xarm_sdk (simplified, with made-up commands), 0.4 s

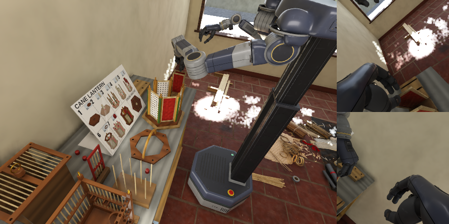R 418 -351 337, 35 6 -93, 91 20 36, 19, tips 15 30 124, 24 64 126, 7 64 125, -10 40 66, -22 39 59. L 505 -136 197, 0 0 -100, -1 100 0, 9, tips 15 -34 124, 24 -58 125, 6 -58 126, -10 -40 66, -21 -39 60. Base. Camera 308 938 735, 17 -74 -65, -95 -30 9
right.set_servo_cartesian([417.7, -351.4, 336.6, 159.0, 0.6, 101.8])
right.set_gripper_position(166)
right.move_thumb(15.0, 30.0, 124.5)
right.move_index(24.0, 63.8, 125.9)
right.move_middle(6.8, 63.6, 124.8)
right.move_ring(-9.9, 39.9, 66.0)
right.move_little(-21.6, 39.3, 59.4)
left.set_servo_cartesian([505.2, -136.0, 196.7, -179.8, -0.1, -179.4])
left.set_gripper_position(77)
left.move_thumb(15.4, -34.4, 124.1)
left.move_index(23.7, -58.3, 125.5)
left.move_middle(5.9, -57.9, 125.5)
left.move_ring(-9.5, -40.1, 65.9)
left.move_little(-21.1, -38.8, 59.8)
base.move(0.0, 0.0, 0.0)

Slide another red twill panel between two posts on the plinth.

right.set_servo_cartesian([417.4, -351.0, 336.8, 158.9, 0.6, 101.9])
right.set_gripper_position(170)
right.move_thumb(14.6, 29.5, 124.2)
right.move_index(23.8, 64.2, 125.4)
right.move_middle(6.7, 63.9, 124.8)
right.move_ring(-9.9, 40.4, 65.4)
right.move_little(-21.4, 39.3, 59.2)
left.set_servo_cartesian([506.0, -135.8, 176.8, -179.8, 0.0, -179.3])
left.set_gripper_position(0)
left.move_thumb(15.5, -40.6, 124.2)
left.move_index(23.7, -50.7, 125.6)
left.move_middle(5.9, -50.2, 125.6)
left.move_ring(-9.5, -40.1, 66.0)
left.move_little(-21.1, -38.9, 59.2)
